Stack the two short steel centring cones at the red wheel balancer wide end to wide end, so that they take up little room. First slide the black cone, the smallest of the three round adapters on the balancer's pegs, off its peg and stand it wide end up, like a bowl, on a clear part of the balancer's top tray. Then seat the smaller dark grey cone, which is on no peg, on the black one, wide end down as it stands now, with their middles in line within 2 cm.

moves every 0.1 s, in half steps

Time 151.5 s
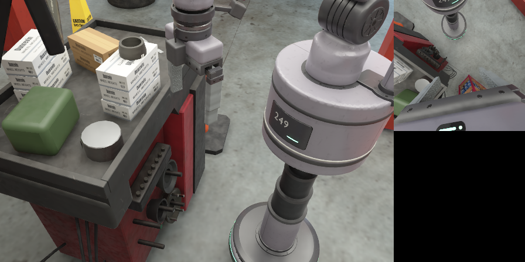C544 R497599377500600500557500418110e559499416

R500500500500500500460
R497516512498502504460
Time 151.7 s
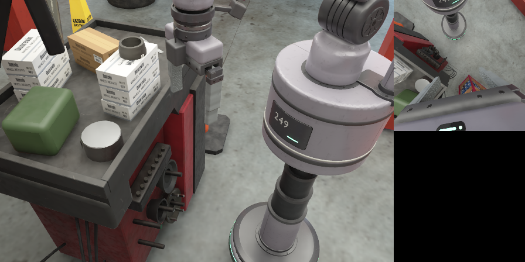C544 R497599377500600500557500418110e559499416

R492542530497506508460
R489564545495510510500
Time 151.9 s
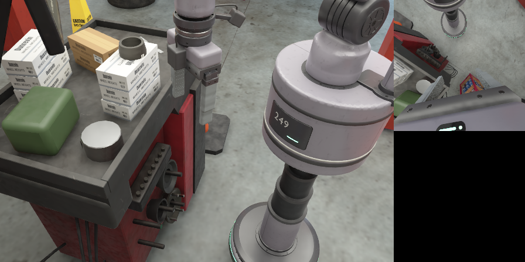C544 R496605381497600498555501416081e559499417

R486576553495512514460
R484582559495514516461
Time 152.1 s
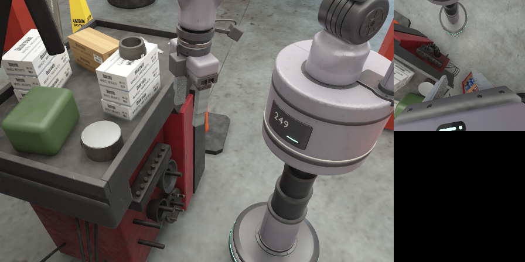C544 R495614387492600497551501414070e558499419

R486582559493514516500
R486582559493514518500
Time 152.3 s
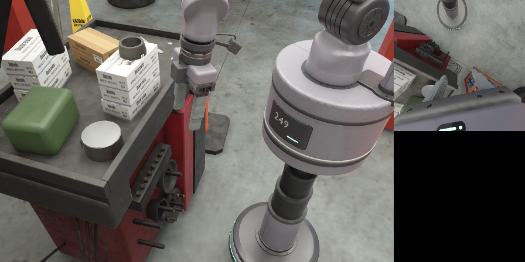C544 R493623393486599494546501411062e555499420

R486582561495514518500
R488580561495514516500
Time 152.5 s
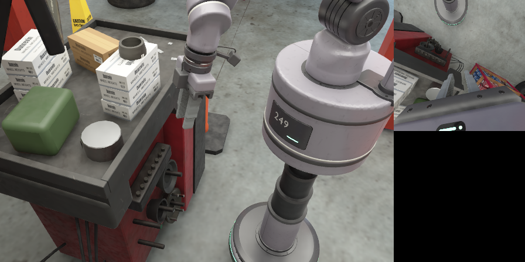C544 R491632400480598493541502409031e551501421

R488580561495514516500
R488582561495514516500
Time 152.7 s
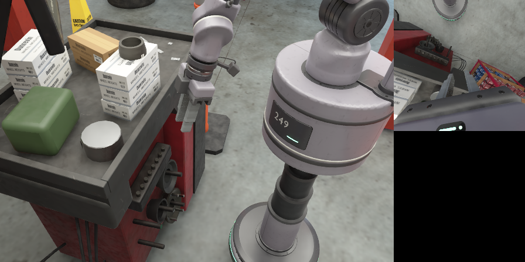C544 R490641407474596492536502407031e545504423

R488582563495514516500
R488580565495512518500
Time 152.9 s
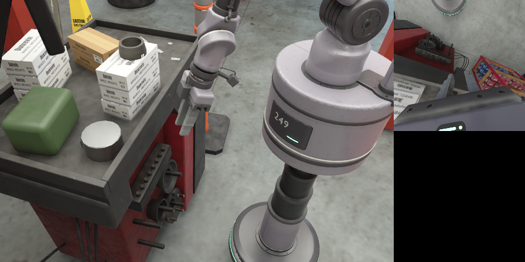C544 R489651413468594491531502405031e538509424

R488580567495512518500
R490580565495514518500
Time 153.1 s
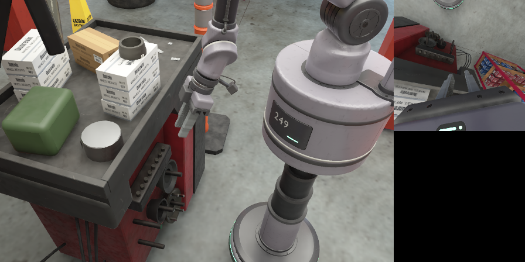C544 R487659420462592491527501404031e530516427

R490580563495514518500
R492582564497514520500
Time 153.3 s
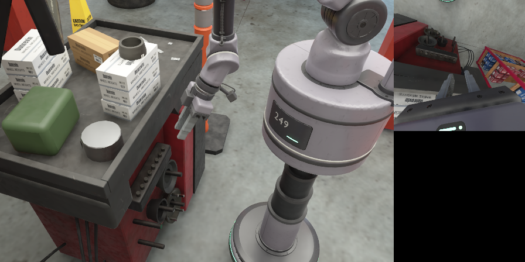C544 R486668427456589491522501402031e521525432

R492582564497514520500
R494580564495514520500
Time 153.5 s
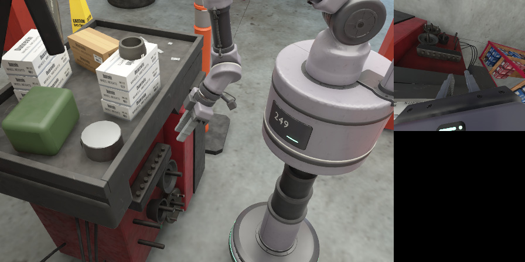C544 R485677434449586492517500401031e514536438

R496580564495514522500
R498582562496514524500
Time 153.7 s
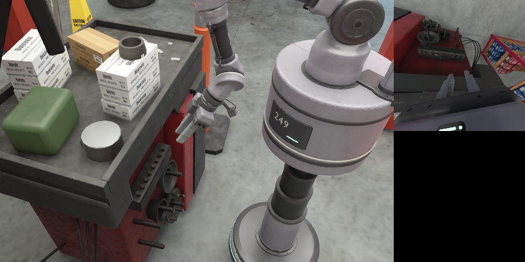C544 R485686441442581493512499401031e509549446

R500582562496514524500
R500580562496514526500
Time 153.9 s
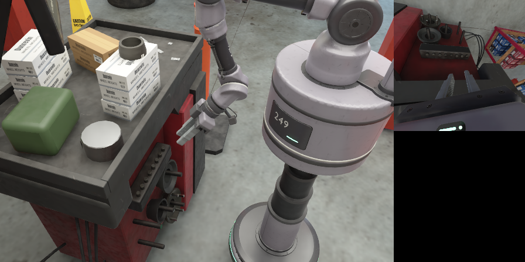C544 R485695448435576494507498400031e507563455

R502580562496514526500
R506582561498514526500
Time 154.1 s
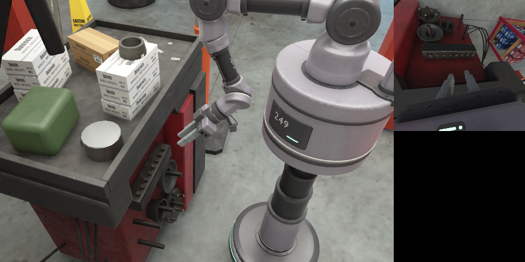C544 R485704454428569497502497400031e508578463

R508580561498514528500
R508574557498512526500
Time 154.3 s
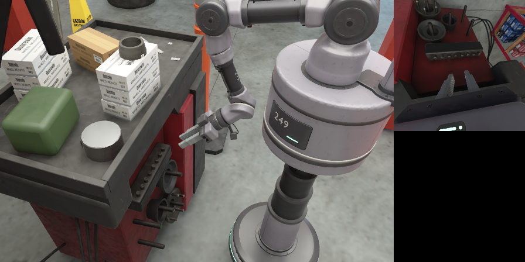C544 R485713461421561500497496400031e513593471

R509564549499512522500
R508542533499508514500
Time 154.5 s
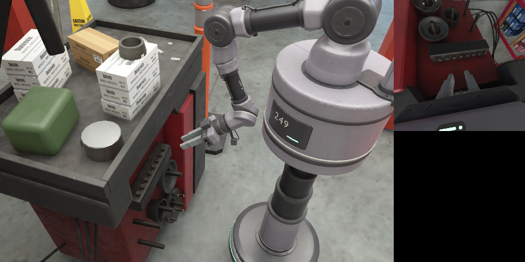C544 R486719466417555502494495400031e519604476

R505518514502504506500
hold
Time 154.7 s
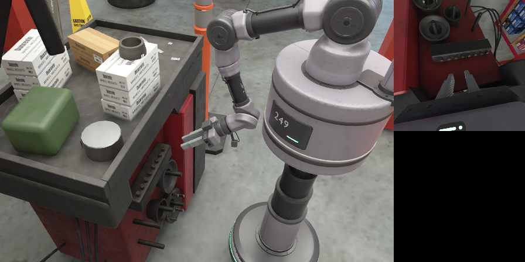C544 R487720467416554503493496400031e521608478

R500502500
hold
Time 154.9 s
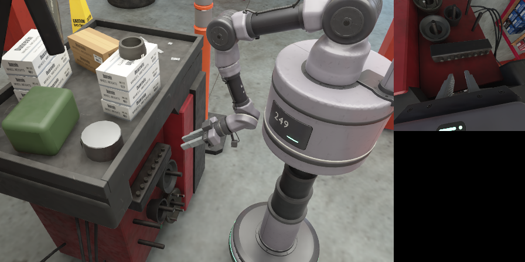C544 R487720467416554504493496400031e521608478

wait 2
R500504500
R500512500e500512500
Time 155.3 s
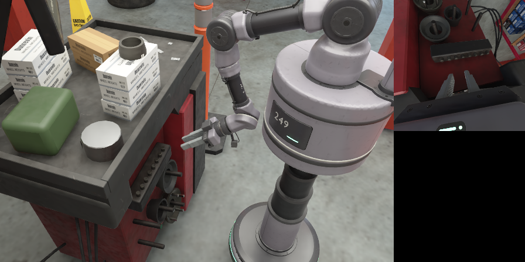C544 R487720467416554504493496400031e521608477

R500518500e500520500
R500524500e500524502
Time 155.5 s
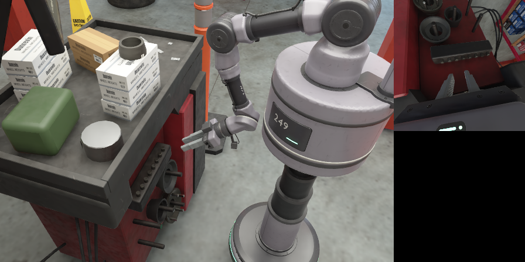C544 R487723467416554504493496400031e521611477

R500530500e500530500
R500536500e500538500
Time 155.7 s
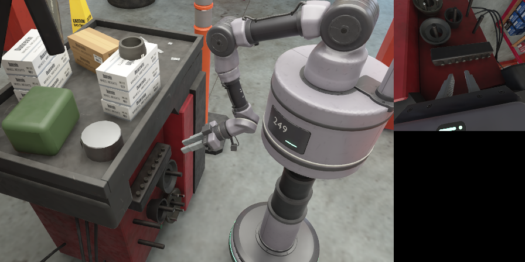C544 R487726467416554504493496400031e521614477

R500542500e500542500
R500548500e502548500
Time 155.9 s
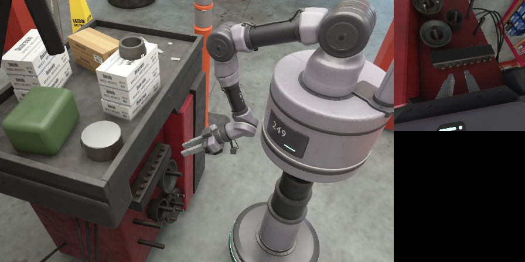C544 R487731467416554504493496400031e521619477

R500552500e504550498
R500542500e502542500
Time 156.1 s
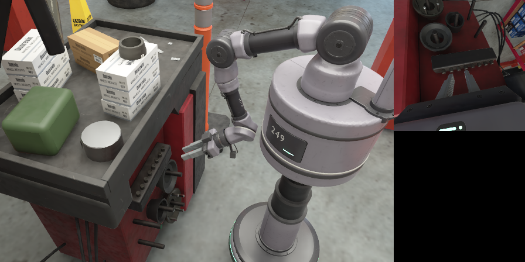C544 R487737467416554504493496400031e522625477

R500538500e500538500
R500540500e500540500
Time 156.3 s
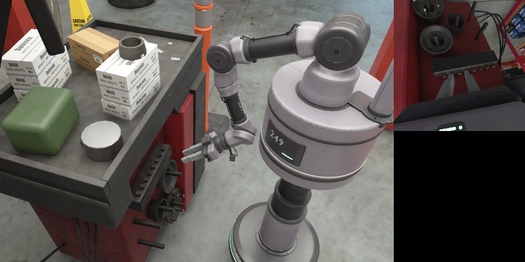C544 R487741467416554504493496400031e522629477

R500540500e500540500
R500538500e500538500
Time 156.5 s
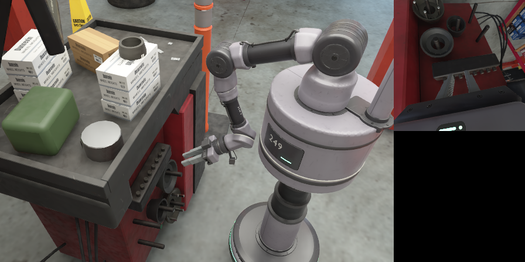C544 R487746467416554504493496400031e522633477

R500536500e500536500
R500536500e500536500
